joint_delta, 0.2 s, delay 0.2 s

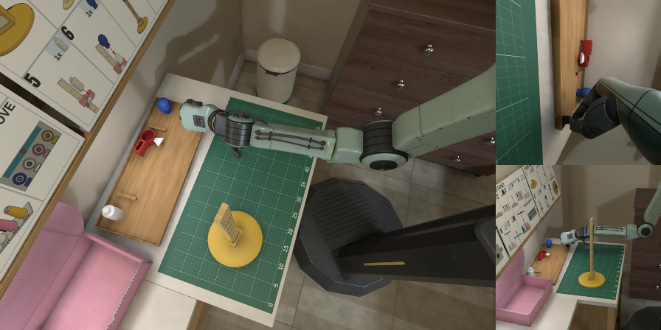R joints -61 16 77 -42 -46 -15, 516 497 46, 75 -23 -62, 28 96 0, 0, tips 19 42 149, 23 61 150, 8 52 77, -13 50 69. Torso joints 689. Base. Camera 10 513 810, 33 -11 -94, -35 -94 -1

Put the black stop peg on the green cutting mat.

R490482594591424432500t502511497i501496498m500501499r500501499 B500500500
